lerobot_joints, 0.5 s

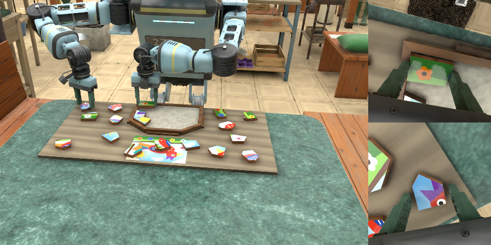R joints 114 77 -107 130 75 -74 78, 357 -345 36, 0 0 -100, -39 -92 0, 59. L joints 104 -1 -94 103 76 -90 -74, 335 -90 51, -1 0 -100, -1 100 0, 63. Torso joints 391. Base. Camera 1633 176 716, -86 -7 -50, -10 100 2
{"right_j1.pos": 114.2, "right_j2.pos": 77.4, "right_j3.pos": -107.5, "right_j4.pos": 130.5, "right_j5.pos": 75.4, "right_j6.pos": -74.4, "right_j7.pos": 77.9, "right_grip.pos": 53, "left_j1.pos": 104.2, "left_j2.pos": -1.5, "left_j3.pos": -93.9, "left_j4.pos": 103.2, "left_j5.pos": 76.2, "left_j6.pos": -89.7, "left_j7.pos": -74.4, "left_grip.pos": 57, "t1.pos": 390.7, "forward.pos": 0.0, "left.pos": 0.0, "turn_left.pos": 0.0}

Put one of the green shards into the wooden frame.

{"right_j1.pos": 113.8, "right_j2.pos": 77.1, "right_j3.pos": -107.6, "right_j4.pos": 130.2, "right_j5.pos": 75.0, "right_j6.pos": -74.0, "right_j7.pos": 78.1, "right_grip.pos": 17, "left_j1.pos": 103.8, "left_j2.pos": -1.4, "left_j3.pos": -94.4, "left_j4.pos": 103.0, "left_j5.pos": 75.7, "left_j6.pos": -89.4, "left_j7.pos": -74.6, "left_grip.pos": 66, "t1.pos": 390.8, "forward.pos": 0.0, "left.pos": 0.0, "turn_left.pos": 0.0}
